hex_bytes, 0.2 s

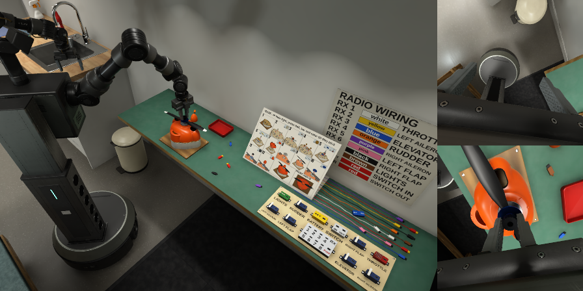R -185 939 1214, 0 100 0, 76 0 65, 24. L -882 824 1531, 0 100 0, 99 0 10, 110. Base. Camera 1113, 0 69 72, 100 0 0

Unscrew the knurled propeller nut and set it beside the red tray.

8027FE7CC7F28104D2FFD800800800800800800000800800800
